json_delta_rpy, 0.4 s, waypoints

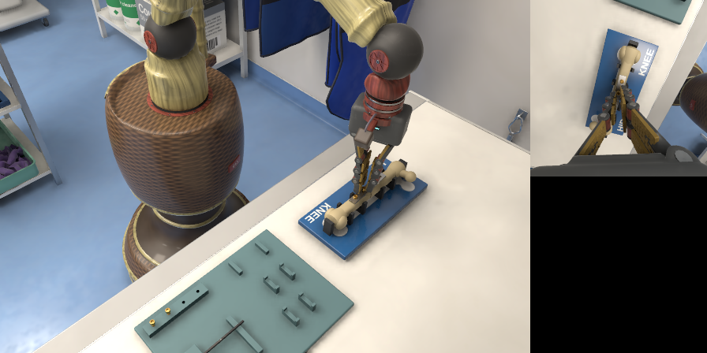R 628 -187 81, 1 -1 -100, -100 -3 -1, 7. Base. Camera 757 -825 730, -34 61 -72, 88 48 0

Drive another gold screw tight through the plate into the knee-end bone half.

{"arm": {"position": {"x": 5.7, "y": -2.2, "z": -1.0}, "rotation": {"roll": 0.4, "pitch": -0.1, "yaw": -54.9}, "grip": 0.00}, "base": {"forward": -0.2, "left": 0.0, "turn_left": 0.0}}
